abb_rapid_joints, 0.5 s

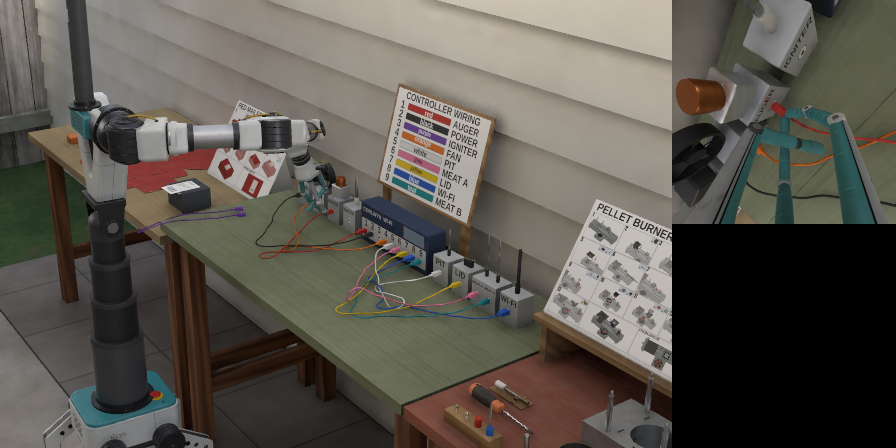R joints 92 26 -108 76 -105 57 54, 700 -65 52, 41 3 -91, -91 -6 -41, 33, tips 0 53 154, 7 4 199, -5 4 199. Torso joints 416. Base. Camera -788 -2753 1330, 45 80 -40, 87 -50 0
MoveAbsJ [91.9,25.9,-108.5,75.9,-104.7,56.8,53.6], vmax, fine, tool0;
g_MoveTo 32.6;
Set_thumb [0.0,53.2,154.5];
Set_index [7.1,4.3,198.7];
Set_middle [-4.9,4.4,198.8];
Set_torso [415.7];
Set_base [0.0,0.0,0.0];

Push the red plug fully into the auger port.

MoveAbsJ [91.8,26.0,-108.5,75.6,-105.1,56.3,53.6], vmax, fine, tool0;
g_MoveTo 52.7;
Set_thumb [0.0,53.1,154.5];
Set_index [-6.9,-20.1,188.1];
Set_middle [9.5,-21.0,187.5];
